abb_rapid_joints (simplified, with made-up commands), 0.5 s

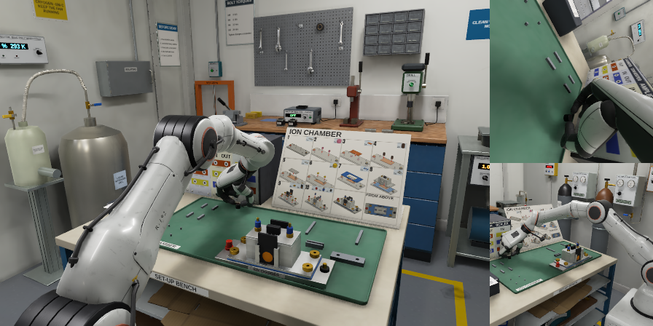R joints -3 50 60 32 56 -131, 870 153 15, 45 -5 -89, 11 99 0, 11, tips 25 44 155, 25 90 157, 9 61 105, -14 57 94, -30 56 84. Torso joints 439. Base. Camera -169 -343 491, 88 40 -27, 40 -91 -3
MoveAbsJ [-2.5,50.3,60.1,32.1,55.5,-130.9], v10, fine, tool0;
g_MoveTo 11.0;
Set_thumb [24.5,43.6,155.0];
Set_index [25.0,90.3,156.7];
Set_middle [8.7,61.4,105.2];
Set_ring [-13.7,57.1,93.8];
Set_little [-30.0,56.0,84.2];
Set_torso [438.8];
Set_base [0.0,0.0,0.0];

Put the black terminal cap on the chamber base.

MoveAbsJ [-2.5,50.6,60.5,32.9,54.9,-131.6], v20, fine, tool0;
g_MoveTo 8.2;
Set_thumb [24.5,46.6,155.0];
Set_index [25.0,87.3,156.7];
Set_middle [8.6,61.6,105.5];
Set_ring [-13.7,57.1,93.3];
Set_little [-29.8,56.0,84.0];
